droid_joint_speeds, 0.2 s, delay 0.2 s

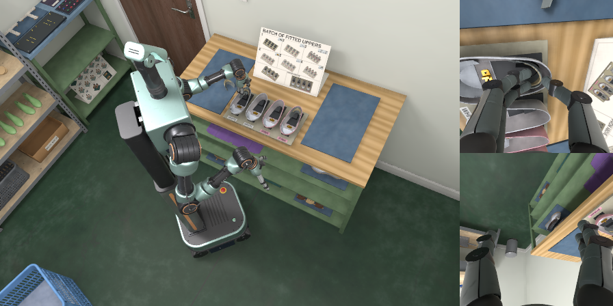R joints -21 9 140 7 -97 -67, 362 -254 200, 37 0 -93, 26 96 10, 126, tips 0 -75 146, 12 74 147, -12 74 147. L joints 5 15 94 8 -90 -146, 479 349 80, 15 11 -98, 82 54 19, 16, tips 0 17 146, 12 -16 147, -12 -16 147. Torso joints 910. Base. Camera 157 -976 1726, 5 50 -86, 94 -33 -14

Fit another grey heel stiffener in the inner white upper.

[0.00, 0.00, 0.00, 0.00, 0.00, 0.00, 0.00, 0.000, 0.000, 0.000, 0.000, 0.000, 0.000, 0.000, 0.000, 0.000, 0.03, 0.04, 0.04, 0.04, -0.06, 0.00, 0.87, 0.000, 0.000, 0.000, 0.000, 0.000, 0.000, 0.000, 0.000, 0.000, 0.000, 0.000, 0.000, 0.00]
